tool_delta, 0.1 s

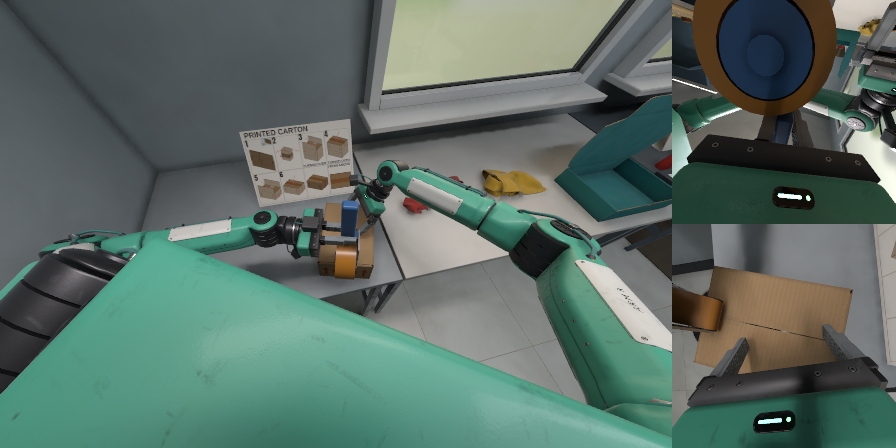R 58 621 434, -49 86 -14, -28 0 96, 110. L 38 461 275, 100 -1 -9, 9 0 100, 22. Base. Camera 1565, 0 83 55, 100 0 0

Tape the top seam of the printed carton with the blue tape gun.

R475487482486493525501 L502505501500500499478 B500500500
